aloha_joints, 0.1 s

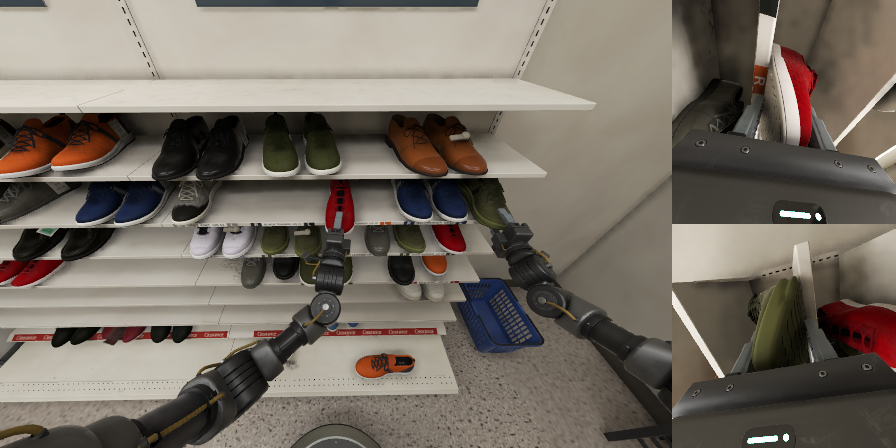R joints 28 57 -51 83 30 -12 -27, 691 -530 1047, 100 -8 4, 4 0 -100, 54. L joints 26 -5 -50 78 41 -9 -84, 686 -12 1042, 98 -13 14, -14 2 99, 52. Torso joints 827. Base. Head 0 42. Camera 136 -1 1529, 74 0 -67, 0 -100 0
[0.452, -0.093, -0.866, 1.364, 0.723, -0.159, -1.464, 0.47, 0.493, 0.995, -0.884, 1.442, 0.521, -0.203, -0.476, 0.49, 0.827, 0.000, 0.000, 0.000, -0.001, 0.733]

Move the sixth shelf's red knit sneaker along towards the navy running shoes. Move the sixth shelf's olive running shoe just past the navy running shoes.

[0.470, -0.098, -0.855, 1.329, 0.708, -0.152, -1.445, 0.84, 0.514, 0.962, -0.863, 1.399, 0.486, -0.185, -0.486, 0.85, 0.827, 0.000, 0.000, 0.000, 0.000, 0.733]
